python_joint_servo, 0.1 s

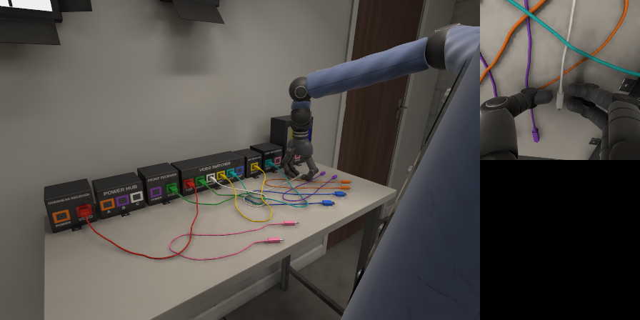R joints 109 58 -124 99 -74 2 121, 743 -530 2, 2 -10 -100, 99 12 1, 21, tips 0 -23 158, 15 21 159, -15 21 160. Torso joints 660. Base. Camera 82 250 423, 77 -55 -33, -58 -81 0
arm.servo_j([1.910, 1.018, -2.161, 1.724, -1.293, 0.033, 2.117])
arm.gripper.move(0.021)
arm.move_thumb(0.000, -0.023, 0.158)
arm.move_index(0.015, 0.021, 0.159)
arm.move_middle(-0.015, 0.021, 0.160)
torso.move(0.660)
base.move(0.000, 0.000, 0.000)

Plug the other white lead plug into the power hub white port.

arm.servo_j([1.907, 1.017, -2.163, 1.724, -1.293, 0.030, 2.117])
arm.gripper.move(0.012)
arm.move_thumb(0.000, -0.018, 0.158)
arm.move_index(0.015, 0.018, 0.160)
arm.move_middle(-0.015, 0.017, 0.160)
